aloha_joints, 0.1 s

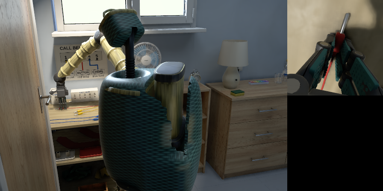R joints 135 35 2 87 -35 -48 -28, 775 -541 21, 0 1 -100, 46 -89 0, 13. Torso joints 489. Base. Camera -283 1027 707, 24 -92 -32, -97 -25 -1
[2.355, 0.614, 0.030, 1.526, -0.607, -0.835, -0.485, 0.11, 0.489, 0.000, 0.000, 0.000]

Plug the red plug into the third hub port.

[2.359, 0.613, 0.030, 1.524, -0.605, -0.840, -0.486, 0.00, 0.489, 0.000, 0.000, 0.000]
